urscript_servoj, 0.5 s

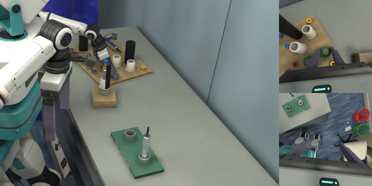R joints 142 62 -97 116 -50 113 -120, 300 -279 1152, 0 0 -100, 0 -100 0, 128. L joints 119 121 -132 113 -120 56 23, 337 575 789, 43 15 -89, 33 -94 0, 48. Torso joints 331. Base. Camera 557 -1138 1864, -4 83 -56, 99 12 10
servoj([2.4731, 1.0897, -1.6990, 2.0174, -0.8716, 1.9745, -2.0923]) # right
rq_move(0) # right
servoj([2.0842, 2.1048, -2.3110, 1.9763, -2.1010, 0.9719, 0.3993]) # left
rq_move(159) # left
set_torso([0.331])
set_base([0.000, 0.000, 0.0000])

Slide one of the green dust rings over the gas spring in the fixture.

servoj([2.4726, 1.0906, -1.6994, 2.0186, -0.8723, 1.9739, -2.0924]) # right
servoj([2.0818, 2.1189, -2.2144, 2.0206, -2.0599, 1.0657, 0.3816]) # left
rq_move(175) # left
set_base([0.000, 0.000, -0.0003])
